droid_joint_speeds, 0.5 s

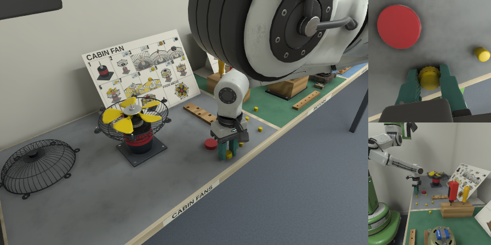R joints 104 79 -125 120 -119 67 -140, 524 -198 16, 0 0 -100, -25 -97 0, 28. Torso joints 517. Base. Camera 175 215 531, 65 -48 -59, -63 -78 -7

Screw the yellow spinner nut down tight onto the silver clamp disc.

[0.02, 0.13, 0.14, 0.15, 0.15, 0.09, -0.02, 0.79, 0.002, 0.000, 0.000, 0.000]
